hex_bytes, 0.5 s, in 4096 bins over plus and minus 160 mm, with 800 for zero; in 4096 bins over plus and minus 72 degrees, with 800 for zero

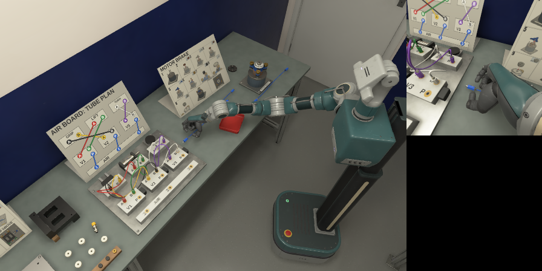R -66 1222 962, -30 87 -40, -79 1 61, 16, tips 17 25 106, 17 69 108, 7 44 75, -10 41 66, -21 39 60. Base. Camera 2100, 0 79 62, 100 0 0

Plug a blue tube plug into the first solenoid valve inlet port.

7A380589C7FB7F77FBD2B800800800800800800800800800800800800800800800800800800
